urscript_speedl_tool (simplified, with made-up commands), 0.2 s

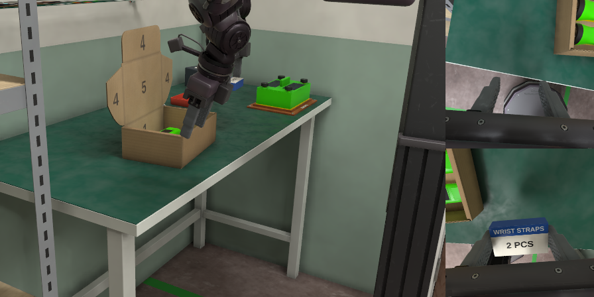R 38 312 1433, 0 100 0, 34 0 94, 74. L -46 312 1012, -29 94 19, 37 -8 93, 56. Base. Camera 458, 1 33 94, 100 -4 0

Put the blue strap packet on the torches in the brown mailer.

right: speedl(in_tool([0.066, -0.212, 0.008, 0.00, 0.00, 0.00]), a=5)
right: rq_move(91)
left: speedl(in_tool([-0.002, -0.002, -0.001, 0.00, 0.00, 0.00]), a=5)
left: rq_move(125)
set_base([0.000, 0.000, 0.00])
